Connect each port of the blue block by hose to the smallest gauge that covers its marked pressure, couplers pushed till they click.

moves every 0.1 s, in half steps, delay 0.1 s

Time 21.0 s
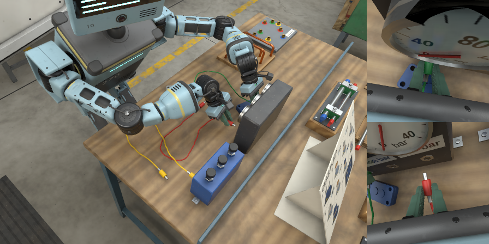C552 R560724424554583486441525423016e462691398 L595725449541584466436500423016e558689543

R502502494
hold
hold
hold
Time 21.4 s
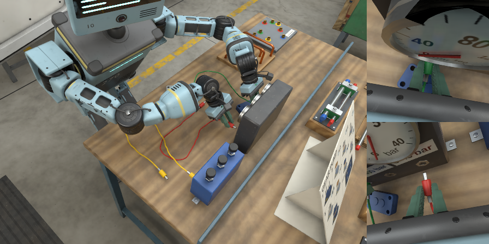C552 R560725423554582482437525426016e462691399 L595725449541584466436500423016e558689543

R500500500508500495500
R502500500515498493500
R502500498523496488500
R502500500529494484500
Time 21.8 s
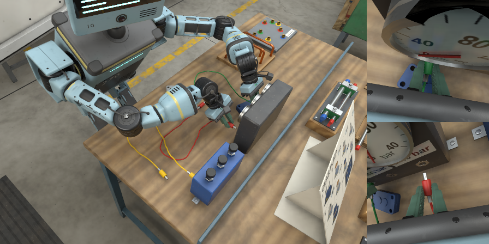C552 R560724423558581489439533428016e460693397 L595725449541584466436500423016e558689543

R502502498533494483500e469534464
R502500498535494483500
R502500498535494483500
R502500498531494483500
